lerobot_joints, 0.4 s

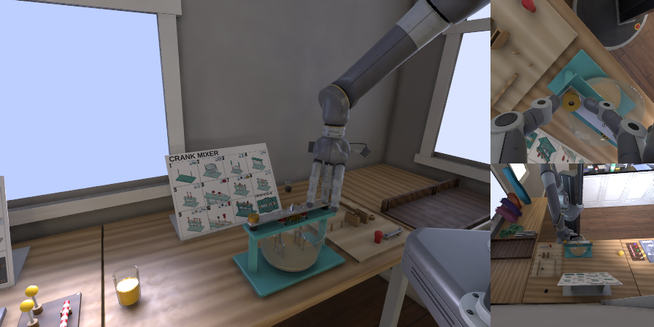R joints -7 19 31 118 -24 56 -134, 419 264 1004, -5 2 -100, -96 29 5, 35, tips 0 -30 176, 30 125 157, 0 28 178, -30 125 157. Torso joints 782. Base. Camera -318 446 1342, 94 8 -32, 9 -100 1
{"j1.pos": -7.1, "j2.pos": 18.7, "j3.pos": 31.5, "j4.pos": 118.2, "j5.pos": -24.4, "j6.pos": 55.9, "j7.pos": -134.1, "grip.pos": 23, "thumb_x.pos": 0.0, "thumb_y.pos": -30.2, "thumb_z.pos": 176.2, "index_x.pos": 30.3, "index_y.pos": 124.9, "index_z.pos": 156.7, "middle_x.pos": 0.0, "middle_y.pos": 27.7, "middle_z.pos": 178.1, "ring_x.pos": -30.3, "ring_y.pos": 124.7, "ring_z.pos": 156.8, "t1.pos": 781.8, "forward.pos": 0.0, "left.pos": 0.0, "turn_left.pos": 0.0}

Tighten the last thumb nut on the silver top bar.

{"j1.pos": -2.5, "j2.pos": 20.8, "j3.pos": 38.4, "j4.pos": 117.3, "j5.pos": -31.1, "j6.pos": 58.7, "j7.pos": -168.1, "grip.pos": 23, "thumb_x.pos": 0.0, "thumb_y.pos": -29.5, "thumb_z.pos": 176.1, "index_x.pos": 30.3, "index_y.pos": 124.5, "index_z.pos": 157.1, "middle_x.pos": 0.0, "middle_y.pos": 27.8, "middle_z.pos": 178.1, "ring_x.pos": -30.3, "ring_y.pos": 124.6, "ring_z.pos": 157.3, "t1.pos": 781.8, "forward.pos": 0.2, "left.pos": 0.0, "turn_left.pos": 0.0}
